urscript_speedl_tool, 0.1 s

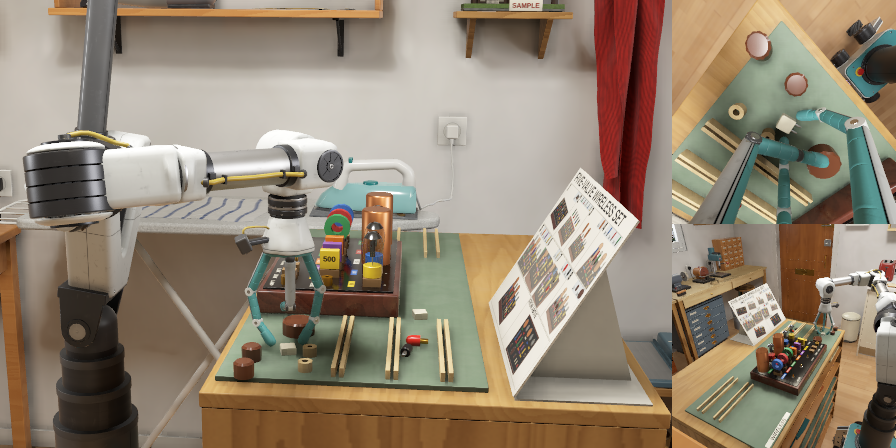R -71 497 1302, 0 100 0, -16 0 99, 59, tips 0 54 154, 24 13 199, -23 13 200. Base. Camera 527, 0 23 97, 100 -1 0

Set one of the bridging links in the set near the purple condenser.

speedl(in_tool([0.000, 0.000, 0.000, 0.00, 0.00, 0.00]), a=5)
rq_move(169)
set_thumb([0.000, 0.000, 0.000])
set_index([0.000, 0.000, 0.000])
set_middle([0.000, 0.000, 0.000])
set_base([0.000, 0.000, 0.00])
